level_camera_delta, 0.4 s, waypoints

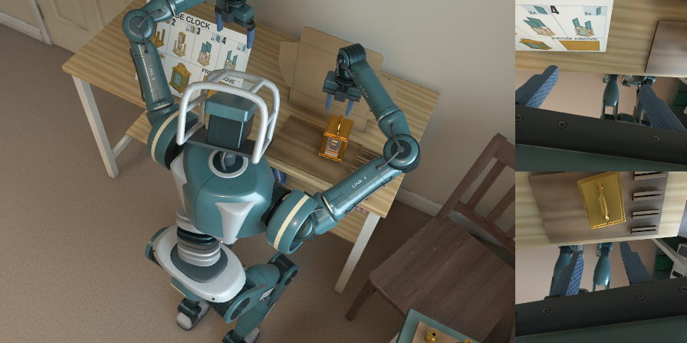R 291 1131 1009, 0 100 0, 94 0 -34, 50. L -27 1054 1232, 0 100 0, 79 0 -62, 110. Base. Camera 1401, 3 83 56, 100 -4 0

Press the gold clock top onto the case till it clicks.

done
